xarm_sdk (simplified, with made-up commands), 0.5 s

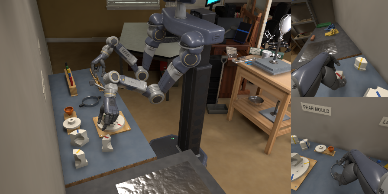R 499 -160 188, 8 48 -87, 100 -5 6, 15, tips 15 26 124, 15 68 125, 6 43 74, -10 40 66, -22 39 59. L 590 283 147, 48 8 -88, 11 -99 -3, 30, tips 15 -16 124, 15 -78 125, 6 -44 74, -10 -41 66, -21 -39 60. Base. Camera 734 1225 885, -31 -79 -53, -93 37 -1
right.set_servo_cartesian([499.0, -160.2, 188.1, 176.1, -28.7, 88.8])
right.set_gripper_position(134)
right.move_thumb(15.1, 25.6, 124.2)
right.move_index(14.8, 68.0, 125.5)
right.move_middle(6.4, 43.5, 74.3)
right.move_ring(-9.7, 40.1, 66.3)
right.move_little(-21.6, 39.1, 59.2)
left.set_servo_cartesian([590.4, 283.2, 147.5, -177.9, -28.9, 5.2])
left.set_gripper_position(262)
left.move_thumb(14.6, -16.2, 124.3)
left.move_index(15.0, -78.1, 125.2)
left.move_middle(6.2, -43.7, 74.0)
left.move_ring(-9.7, -40.6, 66.2)
left.move_little(-21.3, -39.1, 59.5)
base.move(0.0, 0.0, 0.0)

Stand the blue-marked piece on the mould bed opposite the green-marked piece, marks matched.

right.set_servo_cartesian([499.0, -160.2, 188.0, 176.2, -28.7, 88.8])
right.set_gripper_position(140)
right.move_thumb(14.5, 24.8, 124.2)
right.move_index(14.6, 68.2, 125.5)
right.move_middle(6.4, 43.4, 74.5)
right.move_ring(-10.3, 40.3, 65.7)
right.move_little(-20.7, 39.1, 59.4)
left.set_servo_cartesian([678.5, 216.7, 121.2, -177.2, -25.9, -2.2])
left.set_gripper_position(265)
left.move_thumb(14.7, -16.0, 124.3)
left.move_index(15.0, -78.2, 125.2)
left.move_middle(6.9, -43.7, 74.1)
left.move_ring(-9.7, -40.7, 66.3)
left.move_little(-20.9, -39.0, 58.9)
base.move(0.0, -0.2, 0.0)
